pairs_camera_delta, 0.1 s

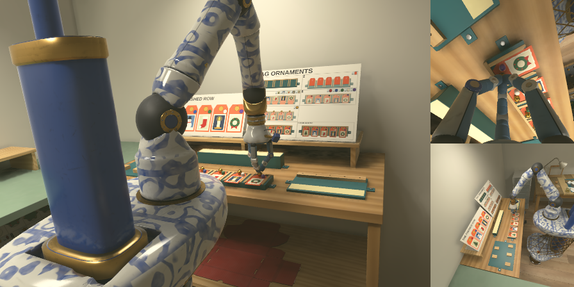R 148 81 1061, 10 97 23, -99 10 -2, 0, tips 0 -7 147, 6 4 147, -6 4 147. Base. Camera 1248, -9 -97 -24

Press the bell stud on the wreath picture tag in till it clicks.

position x=+0 y=-1 z=+0 grip=+1 thumb thumb_x=+0 thumb_y=+8 thumb_z=-4 index index_x=-10 index_y=-6 index_z=-6 middle middle_x=+9 middle_y=-6 middle_z=-6 | base forward=+0 left=+0 turn_left=+0.0
